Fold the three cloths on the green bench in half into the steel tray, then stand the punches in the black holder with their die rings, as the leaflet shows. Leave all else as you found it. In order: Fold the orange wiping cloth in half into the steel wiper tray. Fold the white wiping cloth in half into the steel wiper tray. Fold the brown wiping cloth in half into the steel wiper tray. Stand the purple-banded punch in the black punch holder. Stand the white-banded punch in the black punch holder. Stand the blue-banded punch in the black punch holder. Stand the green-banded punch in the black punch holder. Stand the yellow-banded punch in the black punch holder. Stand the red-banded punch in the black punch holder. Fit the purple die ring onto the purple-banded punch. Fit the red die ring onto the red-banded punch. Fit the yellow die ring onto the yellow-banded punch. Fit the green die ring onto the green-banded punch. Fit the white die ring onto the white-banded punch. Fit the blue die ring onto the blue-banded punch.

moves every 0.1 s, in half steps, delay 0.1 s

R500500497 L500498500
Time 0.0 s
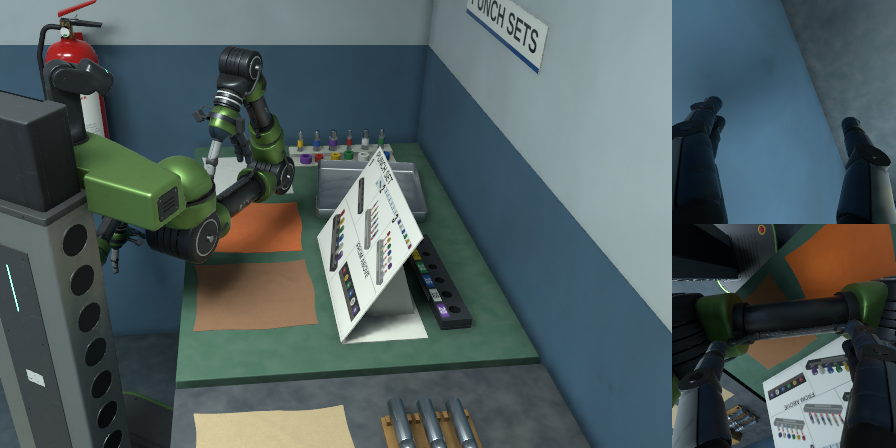C531 R445672596500600500542500591126t500425646i512574647m488574647e465696640 L337823731504588548459545421126t500575645i512426647m488426647e330776633

R500498497 L498496499
R500492497e500496500 L500492497e500492503
R500484497e500488500 L500484497e500484500
R500474497e500478500 L501474498e502474501
R500466497e500470500 L500464500e500464503
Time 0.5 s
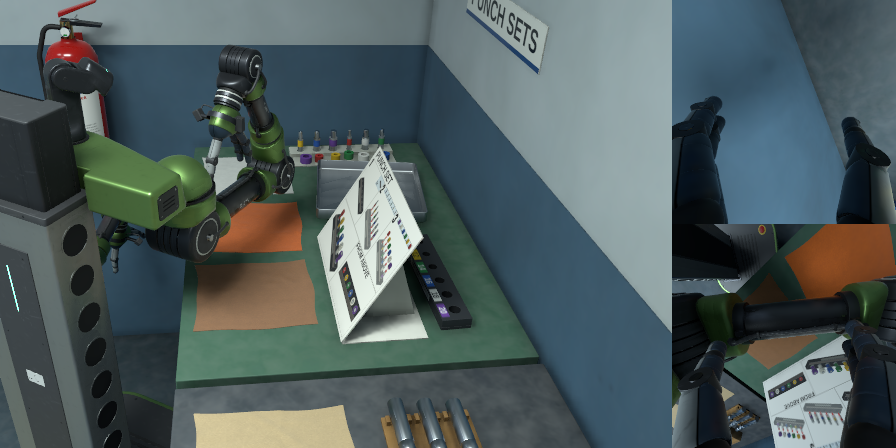C531 R445671596500600500542500591126t500425646i512574647m488574647e465695640 L337822731504588548459545421126t500575645i512426647m488426647e330775633

R500456497e500460500 L500456500e500456503
R500448497e500452500 L498448499e500450503
R500440497e500444500 L500440497e500446503
R500436497e500438500 L500434497e500444503
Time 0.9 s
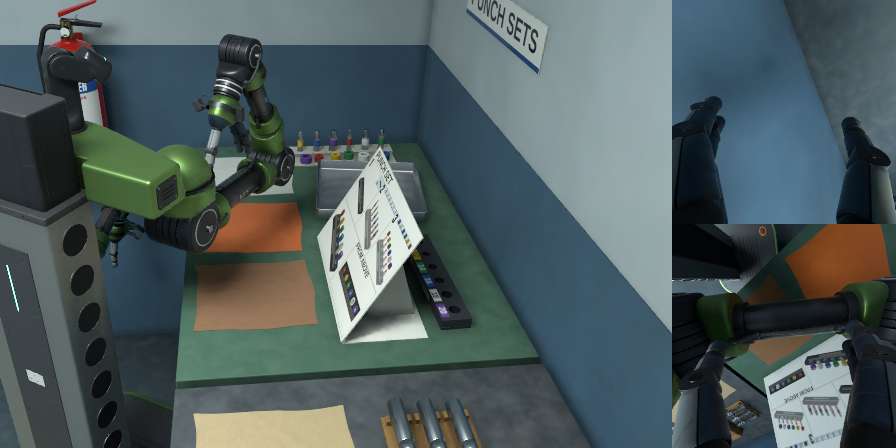C531 R445664595500600500542500591126t500425646i512574647m488574647e465688640 L337816731504588548459545421126t500575645i512426647m488426647e330769634

R500436497e500440500 L501434498e500444503
R501440498e500444500 L500438500e500444503
R501442498e500446500 L500440500e500444503
R501442498e500446500 L500442500e500444503
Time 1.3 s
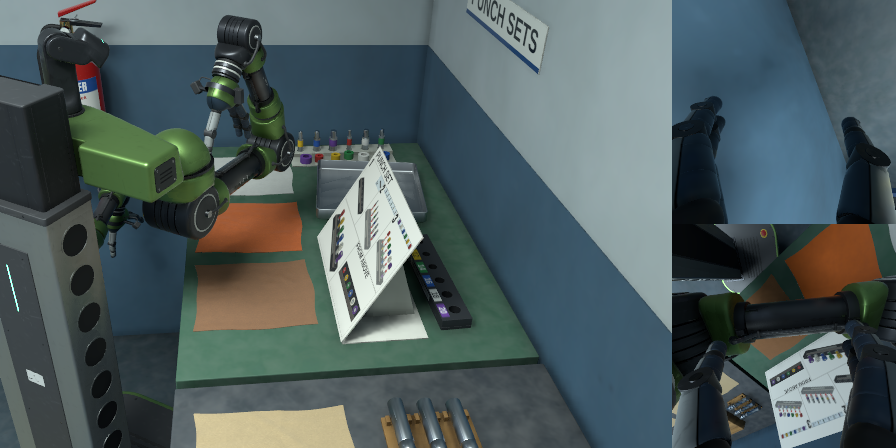C531 R445654595500600500542500591126t500425646i512574647m488574647e465678640 L337806731504588548459545421126t500575645i512426647m488426647e330760634

R500446497e500448500 L500444500e500444503
R500446497e500448500 L498444499e500444503
R500448497e500450500 L500446497e500444500
R500444497e500448500 L500444497e502444501
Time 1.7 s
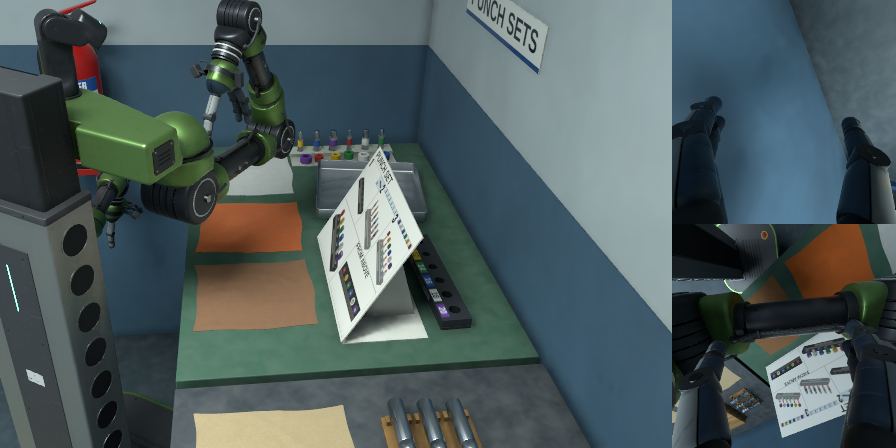C531 R445645596500600500542500591126t500425646i512574647m488574647e465669640 L337797731504588548459545421126t500575645i512426647m488426647e330751634

R500444497e500448500 L501444498e502444501
R500442497e500446500 L500442500e500444503
R500444497e500448500 L500442500e500444503
R500446497e500448500 L498444499e500444503
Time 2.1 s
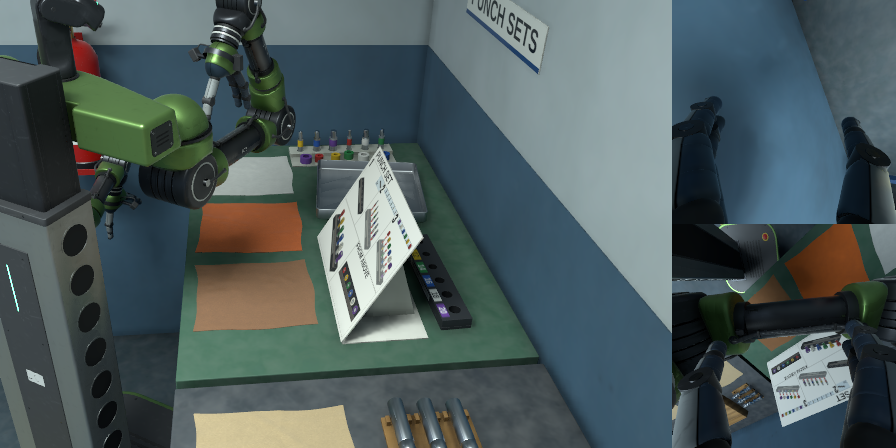C531 R445636596500600500542500591126t500425646i512574647m488574647e465660640 L337788731504588548459545421126t500575645i512426647m488426647e330742634

R500446497e500450500 L500444497e500444503
R500446497e500450500 L500446497e502444501
R500444497e500446500 L501442498e500444503
R500444497e500448500 L501442498e500444503
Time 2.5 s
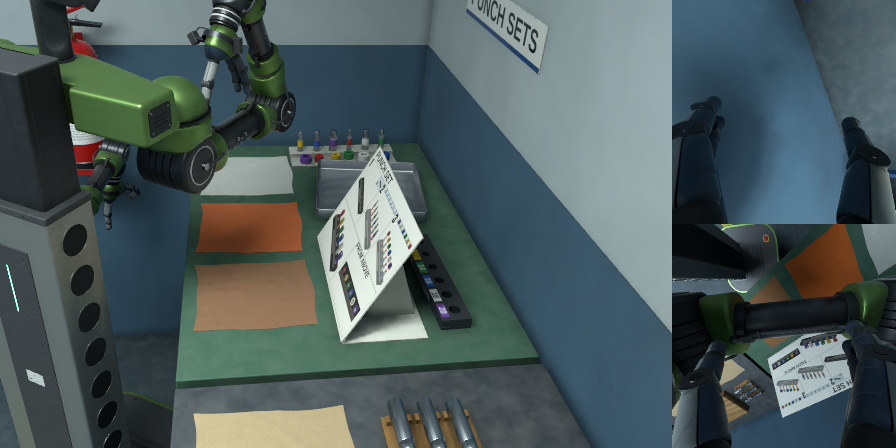C531 R445627596500600500542500591126t500425646i512574647m488574647e465651640 L337779731504588548459545421126t500575645i512426647m488426647e330733634

R500444497e500448500 L500444500e500444503
R500446497e500450500 L498446499e500444503
R500444497e500448500 L498444499e500444503
R500446497e500450500 L500444497e500444503
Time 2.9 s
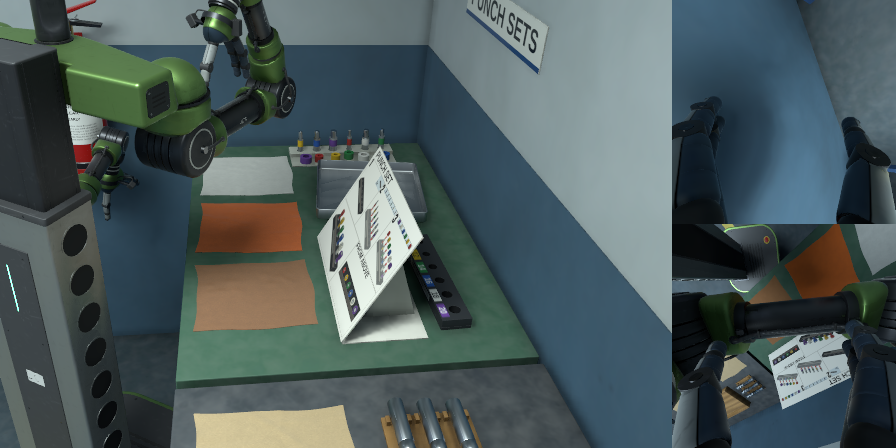C531 R445618596500600500542500591126t500425646i512574647m488574647e465642640 L337770731504588548459545421126t500575645i512426647m488426647e330724634

R500444497e500448500 L500442497e500444503
R500444497e500448500 L500442497e500444503
R500446497e500450500 L501444498e500444503
R500446497e500450500 L500446500e500444503
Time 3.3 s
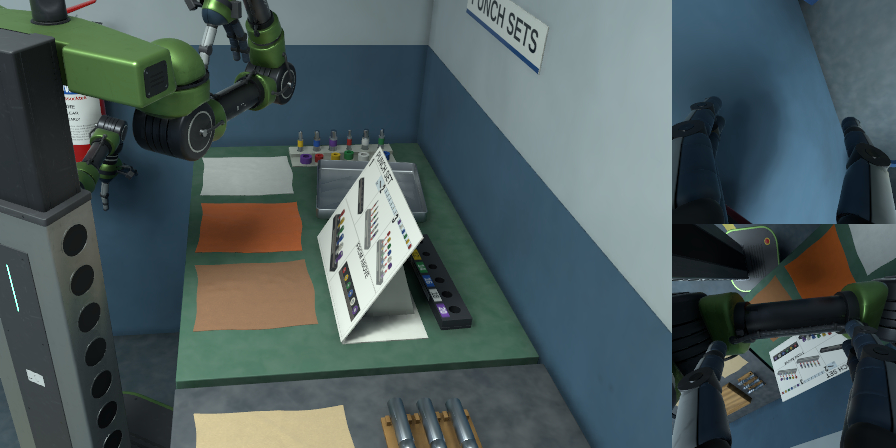C531 R445610596500600500542500591126t500425646i512574647m488574647e465633640 L337761731504588548459545421126t500575645i512426647m488426647e330715634

R500444497e500448500 L500444500e500444503
R500444497e500448500 L498444499e500444503
R500444497e500448500 L500442497e500444503
R500446497e500450500 L500444497e500444503
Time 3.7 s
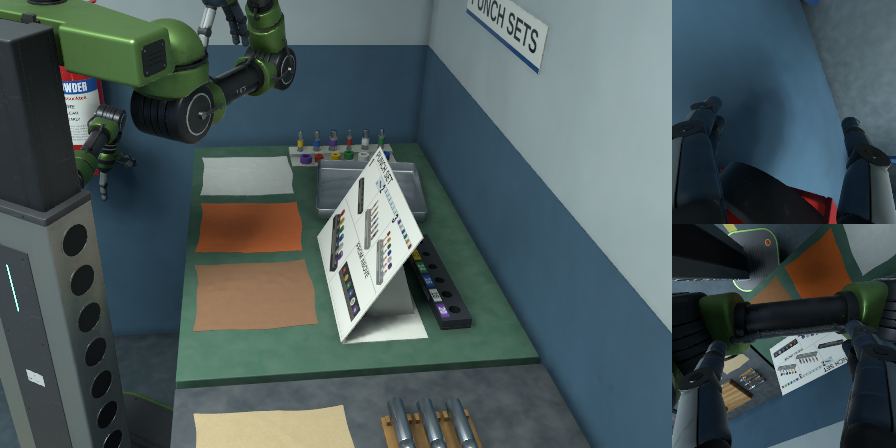C531 R445601596500600500542500591126t500425646i512574647m488574647e465624640 L337752732504588548459545421126t500575645i512426647m488426647e330707634

R500446497e500450500 L500444497e500444503
R500444497e500448500 L501444498e500444503
R500444497e500448500 L501444498e500444503
R500446497e500450500 L501446498e500444503
